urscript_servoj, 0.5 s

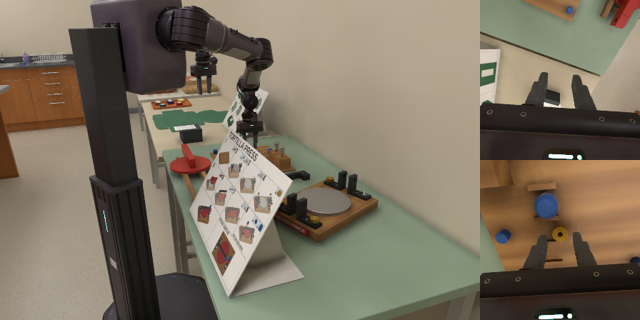R joints 75 1 -114 55 -61 1 84, 518 -16 869, 0 0 -100, -89 45 0, 38. L joints 118 44 -125 109 -70 14 -130, 464 219 1099, -1 0 -100, -98 19 1, 35. Torso joints 878. Base. Camera -552 -1057 1396, 65 67 -37, 71 -70 -2
servoj([1.3061, 0.0237, -1.9963, 0.9587, -1.0676, 0.0168, 1.4655]) # right
rq_move(167) # right
servoj([2.0513, 0.7680, -2.1752, 1.8945, -1.2253, 0.2401, -2.2657]) # left
rq_move(173) # left
set_torso([0.878])
set_base([0.000, 0.000, 0.0000])

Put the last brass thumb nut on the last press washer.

servoj([1.2495, -0.0147, -2.0194, 0.8640, -1.0265, 0.0222, 1.4279]) # right
set_base([0.000, 0.000, 0.0002])
